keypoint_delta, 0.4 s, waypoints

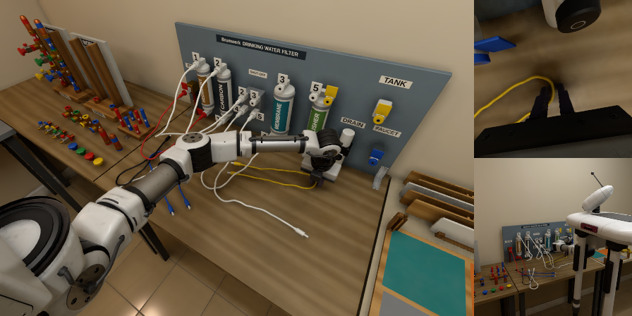R 256 663 506, 11 98 16, 84 0 -53, 19. Base. Camera 684, -3 72 69, 100 4 0

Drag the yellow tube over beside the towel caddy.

R500508500516501491484501511 B500500500
